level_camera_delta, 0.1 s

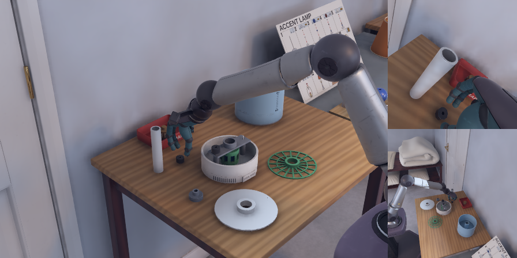R -56 816 1248, 1 100 -1, -66 1 75, 34, tips 15 23 125, 24 71 126, 7 71 126, -10 40 66, -21 39 60. Base. Camera 867, -1 52 86, 100 2 0

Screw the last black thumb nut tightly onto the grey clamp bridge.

R496506502500495501499t500500500i500500500m500500500r500500500l500501500
